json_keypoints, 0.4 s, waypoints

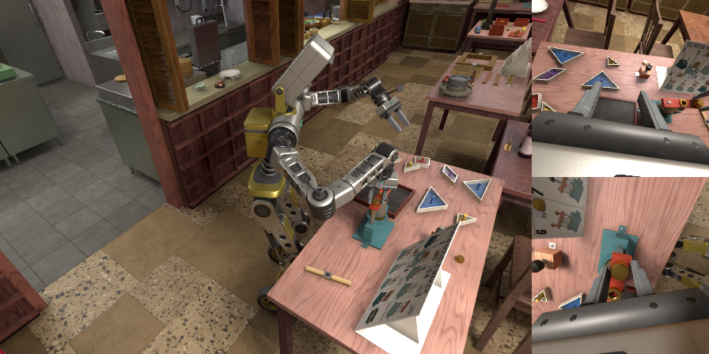R 418 -271 218, -1 -1 -100, -100 1 1, 35. L 526 38 369, 63 -44 -64, -57 -82 1, 60. Base. Camera 223 -1200 1009, -18 78 -60, 98 19 -6
{"right": {"points": [418.5, -270.3, 338.5, 445.2, -271.1, 218.3, 390.3, -270.8, 218.6]}, "left": {"points": [451.1, 90.8, 446.2, 503.7, 5.2, 369.5, 549.3, 70.7, 369.1]}, "base": [0.0, 0.0, 0.000]}

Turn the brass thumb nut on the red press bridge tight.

{"right": {"points": [418.4, -270.8, 339.1, 435.2, -249.9, 218.9, 400.4, -292.4, 219.2]}, "left": {"points": [451.1, 90.8, 446.3, 503.7, 5.1, 369.6, 549.3, 70.7, 369.2]}, "base": [0.1, -0.1, 0.000]}
